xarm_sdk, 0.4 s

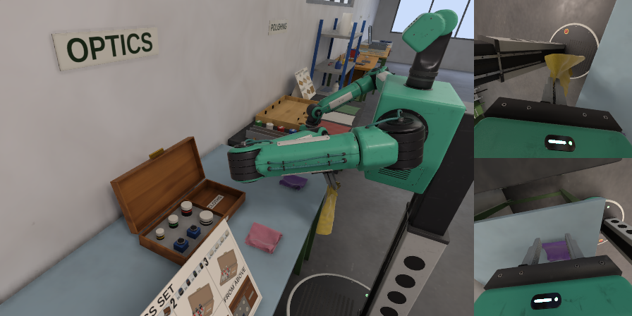R 432 -412 138, 1 14 -99, -100 0 -1, 50. L 215 45 227, -50 0 -87, 87 -2 -50, 3. Base. Camera 155 1039 829, 38 -79 -48, -88 -46 6
right.set_servo_cartesian([431.6, -411.8, 137.7, -179.4, 7.9, -89.9])
right.set_gripper_position(384)
left.set_servo_cartesian([215.0, 44.7, 226.8, -150.3, 0.4, 88.8])
left.set_gripper_position(20)
base.move(0.0, 0.0, 0.0)

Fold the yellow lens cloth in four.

right.set_servo_cartesian([431.7, -411.7, 137.6, -179.4, 7.9, -89.9])
left.set_servo_cartesian([207.6, 44.7, 156.0, -153.3, -0.3, 90.3])
left.set_gripper_position(4)
base.move(0.2, 0.0, 0.0)
